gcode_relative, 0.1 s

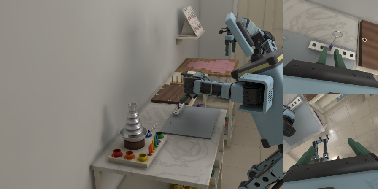R 386 -302 1196, 0 1 -100, 0 -100 -1, 110. L 600 -8 892, 64 23 -73, 34 -94 0, 23. Base. Camera -383 1779 1676, 56 -76 -34, -81 -58 -4

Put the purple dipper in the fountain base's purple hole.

T2 G91 G1 X5.7 Y1.8 Z-6.6
